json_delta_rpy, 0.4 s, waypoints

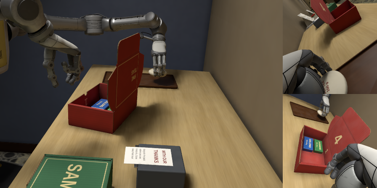R 591 -227 192, 0 0 -100, 51 86 0, 29, tips 15 28 134, 26 73 135, 7 73 135, -11 43 72. L 706 448 62, 7 -5 -100, -33 94 -7, 83, tips 11 -2 134, 25 -100 136, 6 -102 135, -11 -97 131. Base. Camera 1029 -963 473, -25 90 -35, 96 29 6

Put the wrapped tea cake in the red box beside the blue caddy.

{"right": {"position": {"x": -0.1, "y": -0.5, "z": -0.1}, "thumb": {"thumb_x": 0.5, "thumb_y": -0.1, "thumb_z": 0.0}, "ring": {"ring_x": 0.0, "ring_y": 0.0, "ring_z": -0.1}}, "left": {"position": {"x": -22.7, "y": -71.2, "z": 53.4}, "rotation": {"roll": -0.5, "pitch": 0.3, "yaw": 1.9}, "grip": 0.66, "thumb": {"thumb_x": 0.8, "thumb_y": -13.6, "thumb_z": 0.0}, "index": {"index_x": -0.4, "index_y": 5.9, "index_z": 0.2}, "middle": {"middle_x": 0.0, "middle_y": 4.8, "middle_z": 0.0}, "ring": {"ring_x": 0.2, "ring_y": 1.8, "ring_z": 0.1}}}
